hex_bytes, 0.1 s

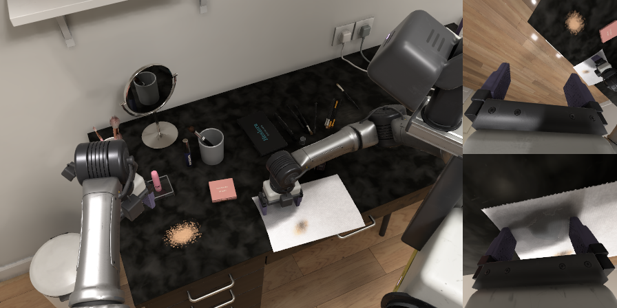R 122 1055 659, 1 100 0, 96 -1 28, 93. L -215 695 406, 0 100 0, 60 0 80, 94. Base. Camera 1809, -2 78 63, 100 2 0

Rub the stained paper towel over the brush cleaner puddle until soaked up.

8027DC80C7FF7FF7F400A800800800800800800000800800800
